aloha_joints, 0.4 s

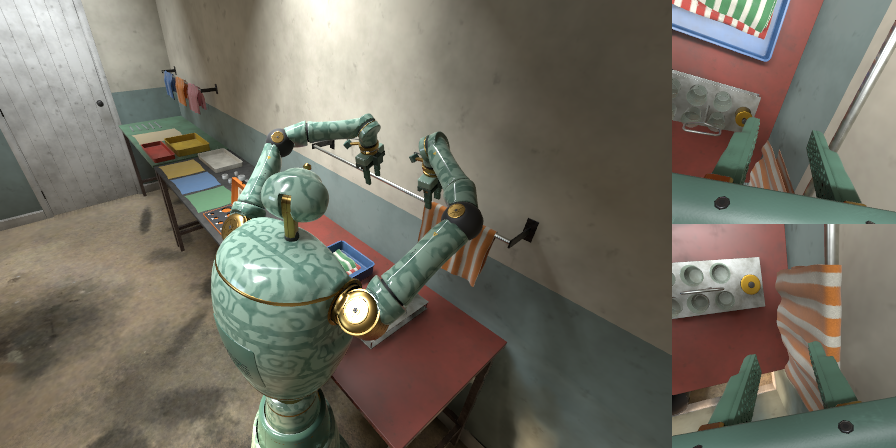R joints 133 20 -104 71 -105 110 -77, 548 -127 538, 29 0 -96, 96 0 29, 45. L joints 141 16 -120 71 -87 99 -76, 549 124 538, 29 1 -96, 96 0 29, 45. Torso joints 399. Base. Camera -401 -554 1084, 62 56 -55, 68 -73 2
[2.467, 0.288, -2.092, 1.235, -1.516, 1.732, -1.328, 0.41, 2.324, 0.356, -1.823, 1.243, -1.824, 1.928, -1.350, 0.41, 0.399, 0.000, 0.000, 0.000]

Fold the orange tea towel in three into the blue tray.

[2.468, 0.287, -2.092, 1.235, -1.516, 1.732, -1.328, 0.41, 2.324, 0.356, -1.822, 1.243, -1.824, 1.928, -1.350, 0.41, 0.399, -0.002, -0.015, -0.020]
